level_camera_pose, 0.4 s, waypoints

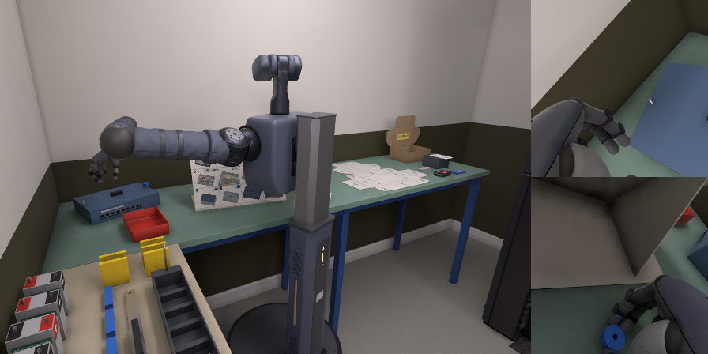R -223 527 1505, 0 100 0, -40 0 -92, 23, tips 15 28 125, 24 66 126, 7 65 126, -10 40 66, -21 39 59. L -600 370 1112, 4 100 2, 97 -5 22, 30, tips 15 -24 124, 24 -70 125, 6 -70 125, -10 -40 66, -21 -39 59. Base. Camera 547, 0 31 95, 100 -1 0
R444632626500600500460500408023t500500500i500500500m500500500r500500500l500500500 L350592528504600502597495522030t500500500i500500500m500500500r500500500l500500500 B500500500

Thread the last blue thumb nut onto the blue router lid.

R444632626500600500459500409006t501510498i499495499m499496498r500500498l500500498 Lt500499500l501500500
